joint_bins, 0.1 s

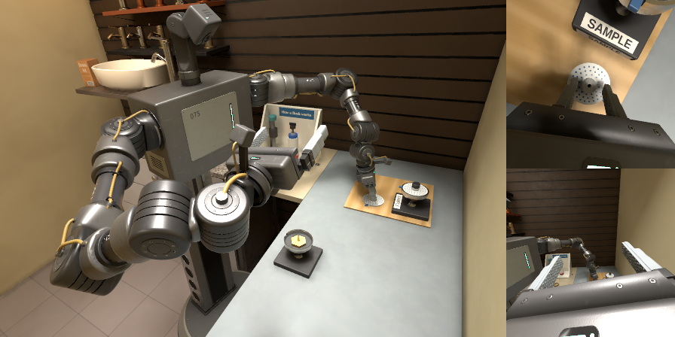R joints 72 39 -37 86 -47 55 -116, 553 -147 586, -20 97 17, 97 16 19, 110. L joints 83 66 -121 101 -43 -25 -34, 469 509 41, 28 14 -95, 45 -89 0, 45. Torso joints 857. Base. Camera 853 -527 803, -63 59 -50, 72 69 -9

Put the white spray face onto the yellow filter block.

128 128 128 128 128 128 128 255 127 127 128 127 130 128 127 105 128 128 128 128
